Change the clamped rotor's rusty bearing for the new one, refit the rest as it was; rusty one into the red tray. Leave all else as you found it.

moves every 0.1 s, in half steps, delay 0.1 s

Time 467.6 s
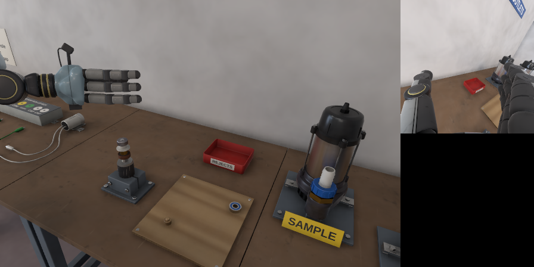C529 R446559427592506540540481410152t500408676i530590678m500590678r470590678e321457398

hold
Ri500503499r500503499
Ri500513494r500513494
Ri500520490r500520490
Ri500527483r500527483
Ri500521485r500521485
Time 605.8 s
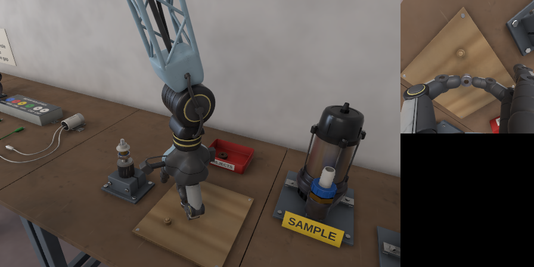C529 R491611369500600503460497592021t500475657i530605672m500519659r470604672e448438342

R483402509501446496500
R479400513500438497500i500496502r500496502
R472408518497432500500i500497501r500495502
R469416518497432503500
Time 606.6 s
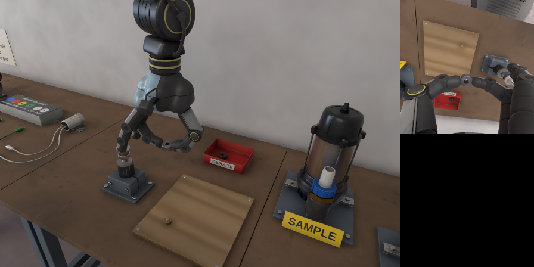C529 R477574376498600501402498519021t500475657i530595676m500519659r470594676e421419325

R440448537499432501500
R432456540500434503500
R420470546500434503500
R413488550501438501500
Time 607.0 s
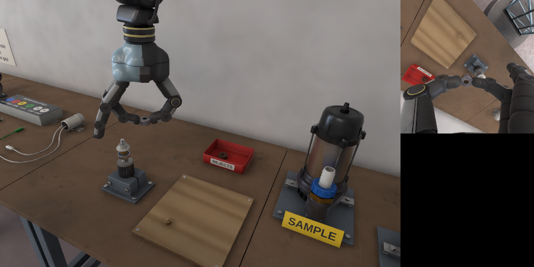C529 R462565385498600499405497468021t500475657i530595676m500519659r470594676e410414324

R420510546500448500500
R441534532499462501500
R466542521500476503500
R486536509503488503500
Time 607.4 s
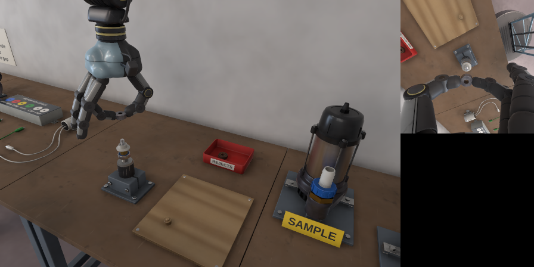C529 R449570392498600497419497441021t500475657i530595676m500519659r470594676e412415327

R496524502501496501500
R500514500
R501508501
hold
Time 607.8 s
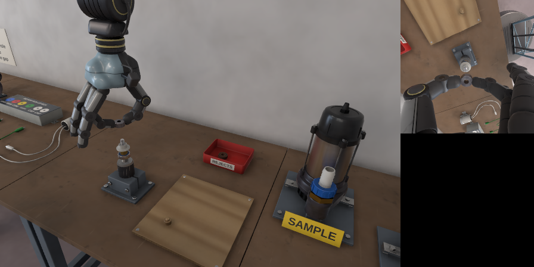C529 R449574393497600498421497439021t500475657i530595676m500519659r470594676e415417329

hold
R501500499
hold
R500500500
hold
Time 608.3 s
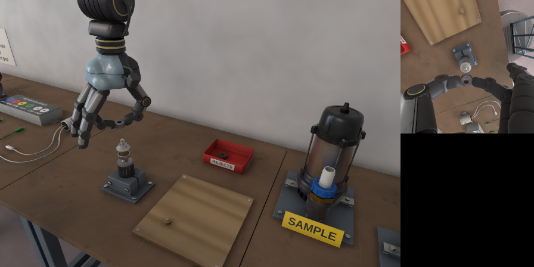C529 R449574392497600498420497440021t500475657i530595676m500519659r470594676e415417329

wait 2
R500510500
R500522500
R500530500
R500534500
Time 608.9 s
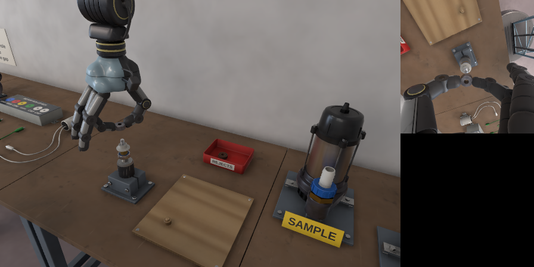C529 R449578393497600498420497440021t500475657i530595676m500519659r470594676e419418331

R500530500
R500524500
R499516499
R499512499
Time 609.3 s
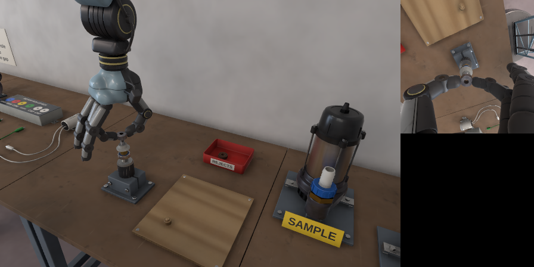C529 R449584393497600498420496440021t500475657i530595676m500519659r470594676e423421333

R500508500
R500508500
hold
hold
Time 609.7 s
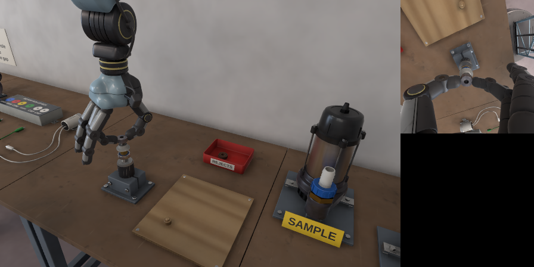C529 R449586392497600498420497440021t500475657i530595676m500519660r470594676e424421334

hold
hold
hold
R499498499500526500500
R499500501500556500500
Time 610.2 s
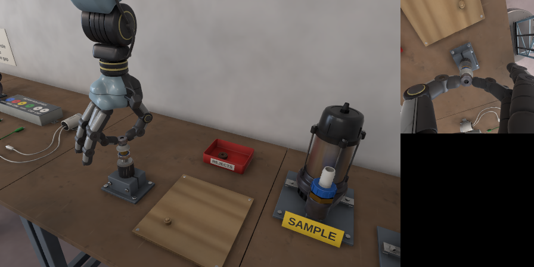C529 R449586392497600498416497446021t500475657i530595676m500519660r470594676e424421334

R499500501500578500500
R499498501500594500500
R499498501499600499500
R499500501499600499500
